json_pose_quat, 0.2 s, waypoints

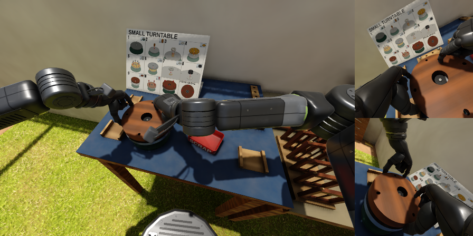R 458 98 111, 27 19 -94, 73 59 33, 52, tips 14 -1 124, 15 89 125, 7 44 74, -10 40 66, -22 39 59. L 468 236 100, -2 -20 -98, -100 8 0, 45, tips 3 -8 124, 12 -92 125, 6 -44 65, -10 -42 58, -22 -41 52. Base. Head 6 40. Camera 156 10 465, 65 7 -76, 10 -100 -1
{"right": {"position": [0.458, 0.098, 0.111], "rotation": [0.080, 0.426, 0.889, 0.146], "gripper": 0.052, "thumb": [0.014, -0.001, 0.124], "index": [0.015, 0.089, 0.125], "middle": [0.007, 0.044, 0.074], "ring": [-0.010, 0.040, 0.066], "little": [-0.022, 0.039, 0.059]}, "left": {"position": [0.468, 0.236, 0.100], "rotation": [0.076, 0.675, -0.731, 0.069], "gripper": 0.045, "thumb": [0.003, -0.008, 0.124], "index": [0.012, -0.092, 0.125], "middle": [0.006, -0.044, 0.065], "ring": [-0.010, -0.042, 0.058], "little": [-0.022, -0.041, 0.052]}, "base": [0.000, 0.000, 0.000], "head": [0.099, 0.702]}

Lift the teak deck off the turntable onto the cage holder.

{"right": {"position": [0.459, 0.105, 0.114], "rotation": [0.078, 0.431, 0.885, 0.157], "gripper": 0.036, "thumb": [0.032, 0.030, 0.120], "middle": [0.007, 0.044, 0.075], "ring": [-0.010, 0.041, 0.066], "little": [-0.021, 0.039, 0.059]}, "left": {"position": [0.465, 0.226, 0.101], "rotation": [0.081, 0.667, -0.737, 0.072], "gripper": 0.030, "thumb": [0.015, -0.012, 0.125], "index": [0.016, -0.080, 0.126], "little": [-0.021, -0.041, 0.053]}}
